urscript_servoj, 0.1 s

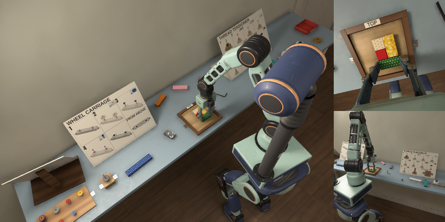R joints -26 24 -4 127 4 29 8, 380 147 38, 0 1 -100, 18 -98 -1, 62. Torso joints 336. Base. Camera -335 613 1217, 58 -19 -79, -44 -89 -10
servoj([-0.4549, 0.4186, -0.0693, 2.2115, 0.0700, 0.5111, 0.1482])
rq_move(140)
set_torso([0.336])
set_base([0.000, 0.000, 0.0000])

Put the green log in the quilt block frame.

servoj([-0.4512, 0.4259, -0.0684, 2.2095, 0.0709, 0.5056, 0.1446])
rq_move(121)
